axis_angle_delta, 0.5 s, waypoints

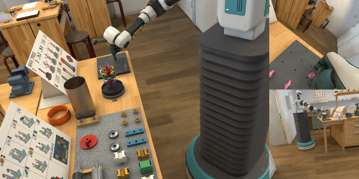R 257 -639 905, 0 0 -100, -59 -81 0, 7, tips 15 31 125, 16 62 125, 6 44 69, -9 40 61, -22 39 56. Base. Camera 1016 469 1657, -49 -63 -60, -70 70 -16

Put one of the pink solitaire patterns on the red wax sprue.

position: 5.3 -0.4 7.4; rotation: 0.13 0.21 0.97 13.7; gripper: 0.0; thumb: 0.1 0.5 -0.1; index: 0.0 -0.4 -0.1; middle: 0.0 0.0 0.0; ring: 0.0 0.0 0.0; little: 0.0 0.0 0.0
base: 0.0 0.0 -0.1
